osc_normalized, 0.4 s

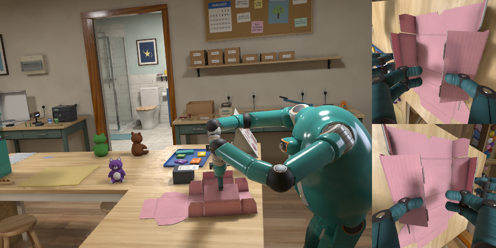R 486 -65 140, -1 54 -84, -3 84 54, 38, tips 0 -28 129, 12 27 130, -12 28 130. L 483 81 140, 1 -54 -84, -2 84 -54, 39, tips 0 28 129, 12 -28 130, -12 -28 130. Base. Camera 523 1587 732, 6 -98 -21, -100 -4 -8

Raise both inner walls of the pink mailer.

[0.005, -0.268, -0.015, -0.127, 0.000, 0.001, 0.40, 0.000, -0.003, 0.006, 0.000, 0.000, 0.000, 0.000, 0.000, 0.000, -0.002, 0.265, -0.009, 0.126, 0.004, -0.003, 0.39, 0.000, 0.006, -0.002, 0.000, 0.000, 0.000, 0.000, 0.000, 0.000, 0.000, 0.000, 0.000]
